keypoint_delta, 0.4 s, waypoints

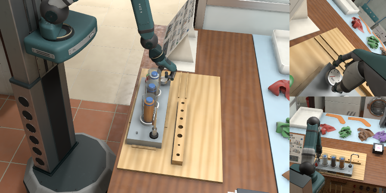R 120 1024 1278, -16 99 0, 99 16 -4, 16, tips 1 23 125, 32 62 125, 7 45 69. Base. Camera 1096, 2 66 75, 100 -3 0

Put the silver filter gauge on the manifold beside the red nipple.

R500500500509501499490498500t518513497i489487494m500500499 B500500500
